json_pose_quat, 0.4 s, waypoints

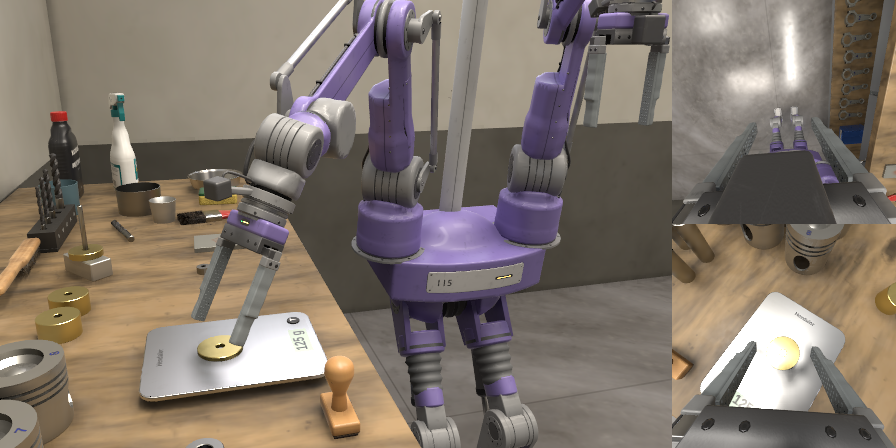R 449 -580 56, 24 -44 -87, -88 -48 0, 80. L 414 -8 286, 0 0 -100, 0 -100 0, 80. Camera 1101 -592 383, -93 23 -30, 24 97 0
{"right": {"position": [0.449, -0.580, 0.056], "rotation": [0.130, 0.830, -0.494, 0.223], "gripper": 0.080}, "left": {"position": [0.414, -0.008, 0.286], "rotation": [0.000, 1.000, 0.000, 0.000], "gripper": 0.080}}

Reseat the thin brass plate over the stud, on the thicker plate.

{"right": {"position": [0.449, -0.580, 0.037], "rotation": [0.130, 0.832, -0.492, 0.223]}}
